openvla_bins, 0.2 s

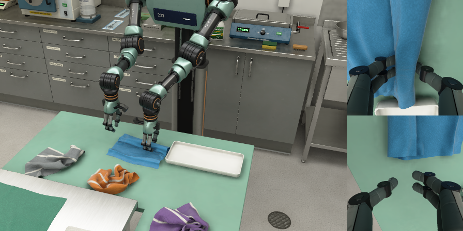R -275 49 1689, -2 84 55, -42 49 -76, 24, tips 0 -21 145, 12 20 146, -12 20 146. L -99 136 1646, -1 84 55, 43 -49 76, 25, tips 0 23 145, 12 -20 146, -12 -19 146. Base. Camera 1884, 1 -84 -55

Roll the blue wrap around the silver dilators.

128 128 128 128 128 128 50 128 128 128 128 128 128 128 128 128 128 128 128 128 128 128 83 128 132 129 128 123 128 128 123 128 128 128 128
